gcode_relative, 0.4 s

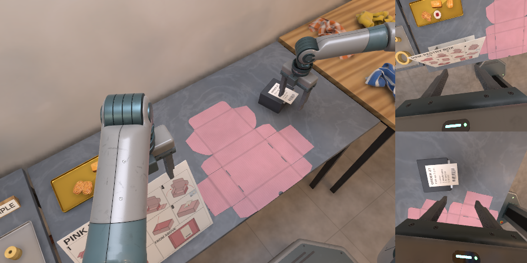R 671 -206 152, -2 -4 -100, -100 -9 2, 88. L 544 461 429, -1 1 -100, -7 -100 -1, 83. Base. Camera 244 514 1057, 47 -30 -83, -56 -83 -2

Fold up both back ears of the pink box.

T1 G91 G1 X0.4 Y-0.9 Z-21.7 A-0.1 B0.1 C0.0 S12.0
T2 G91 G1 X-7.8 Y-70.4 Z-81.6 A2.0 B2.9 C-21.1 S10.0
